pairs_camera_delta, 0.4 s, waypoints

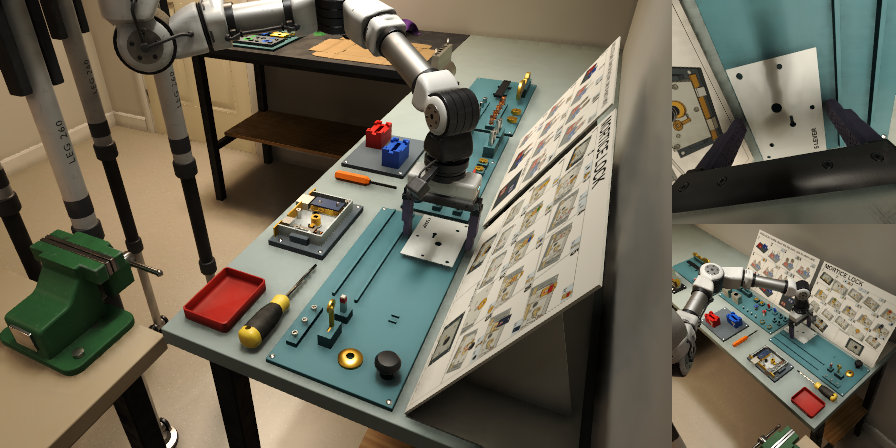R 178 18 879, 2 83 56, -90 -23 38, 100. Camera 529, -2 -83 -56

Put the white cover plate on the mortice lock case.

position x=+0 y=+0 z=+0 grip=-40
